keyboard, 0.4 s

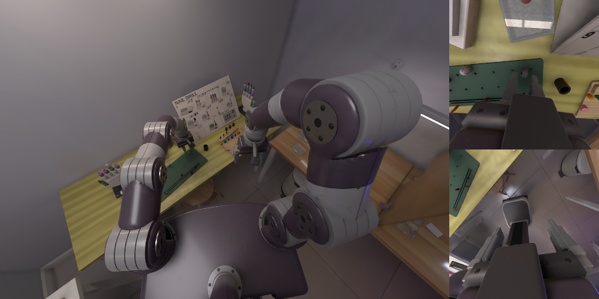R 97 561 321, 0 100 0, 99 0 14, 94. L -227 834 540, 0 100 0, 86 0 52, 27. Base. Camera 1676, 0 84 54, 100 0 0

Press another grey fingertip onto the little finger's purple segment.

L> f27 e2
